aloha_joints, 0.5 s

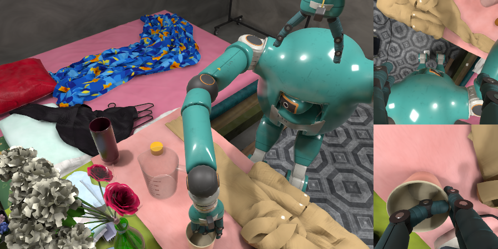R joints 124 39 -93 45 -68 82 80, 684 -115 75, -1 11 -99, -65 75 9, 0, tips 0 8 129, 12 21 158, -12 21 157. L joints 168 38 -68 77 -42 115 3, 302 -35 466, 0 0 -100, 0 -100 0, 126, tips 0 75 145, 12 -74 147, -12 -74 147. Torso joints 338. Camera 1004 -11 835, -62 -33 -71, -46 89 -1
[2.941, 0.665, -1.185, 1.345, -0.732, 2.008, 0.051, 1.00, 0.000, 0.075, 0.145, 0.012, -0.074, 0.147, -0.012, -0.074, 0.147, 2.167, 0.680, -1.620, 0.779, -1.179, 1.427, 1.388, 0.00, 0.000, 0.008, 0.129, 0.012, 0.021, 0.158, -0.012, 0.021, 0.157, 0.338]

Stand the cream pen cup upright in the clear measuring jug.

[2.942, 0.665, -1.185, 1.342, -0.732, 2.010, 0.051, 1.00, 0.000, 0.075, 0.145, 0.012, -0.074, 0.147, -0.012, -0.074, 0.147, 2.298, 0.809, -1.609, 0.875, -1.143, 1.556, 1.405, 0.00, 0.000, 0.016, 0.122, 0.012, 0.011, 0.156, -0.012, 0.010, 0.156, 0.338]
